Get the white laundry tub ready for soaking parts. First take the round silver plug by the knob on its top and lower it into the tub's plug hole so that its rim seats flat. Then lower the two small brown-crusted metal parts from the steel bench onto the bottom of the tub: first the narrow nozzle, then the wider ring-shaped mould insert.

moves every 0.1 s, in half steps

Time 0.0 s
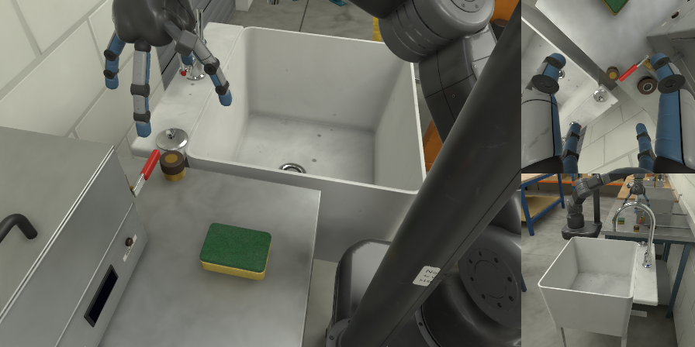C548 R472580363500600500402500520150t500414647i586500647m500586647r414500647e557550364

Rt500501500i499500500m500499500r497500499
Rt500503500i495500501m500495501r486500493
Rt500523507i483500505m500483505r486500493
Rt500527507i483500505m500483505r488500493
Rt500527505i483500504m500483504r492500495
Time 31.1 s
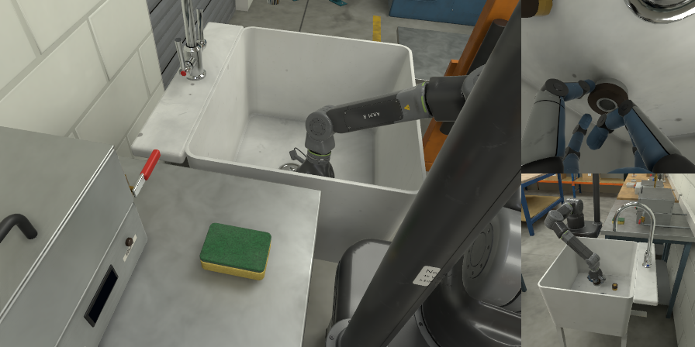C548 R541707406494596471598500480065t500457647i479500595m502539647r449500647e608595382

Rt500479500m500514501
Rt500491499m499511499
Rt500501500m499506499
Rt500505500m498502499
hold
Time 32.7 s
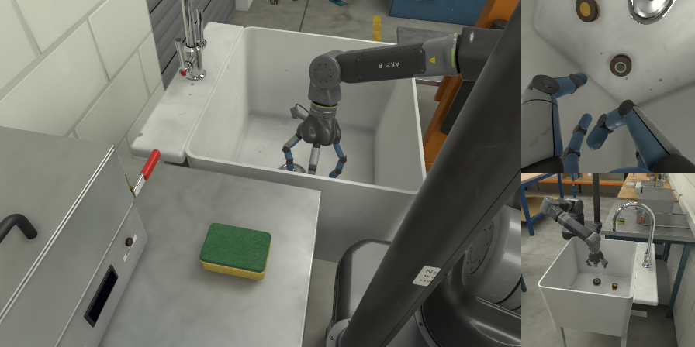C548 R538667407493596472598501480086t500449646i479500595m500551647r449500647e613575377

R479364492
R480364490
R480366490
R480368490
R479376492
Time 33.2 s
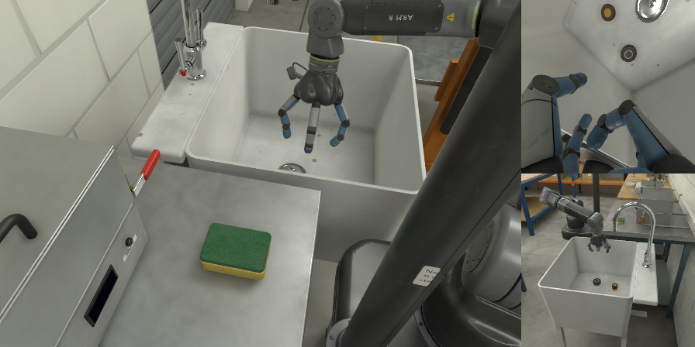C548 R534638405493596472598501480086t500449646i479500595m500551647r449500647e612561372

R483396493
R487422493
R495456497
R496480499
R500496500
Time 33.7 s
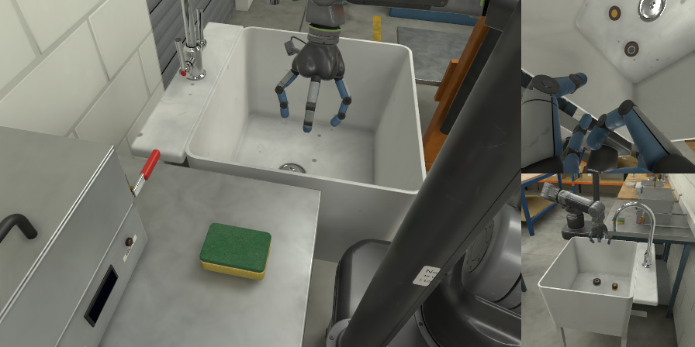C548 R532625404494596472598500479086t500449646i479500595m500551647r449500647e611555369

hold
hold
hold
hold
hold
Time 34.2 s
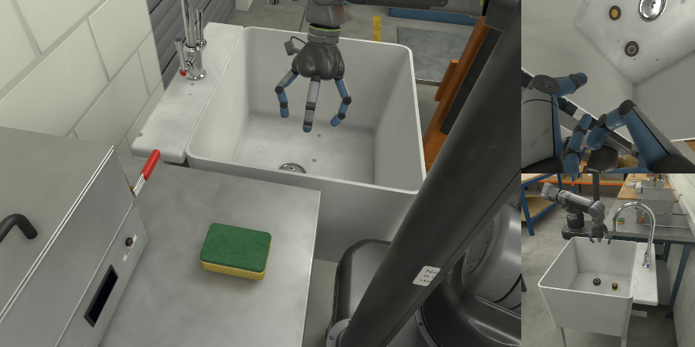C548 R532625404494596472598500480086t500449646i479500595m500551647r449500647e610555369

hold
hold
hold
hold
hold
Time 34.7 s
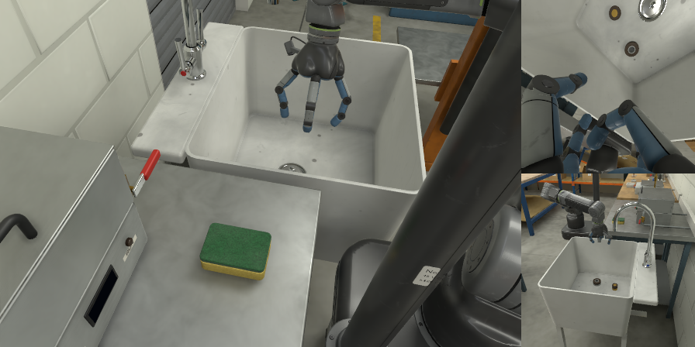C548 R532625404494596472598500480086t500449646i479500595m500551647r449500647e610555369

done
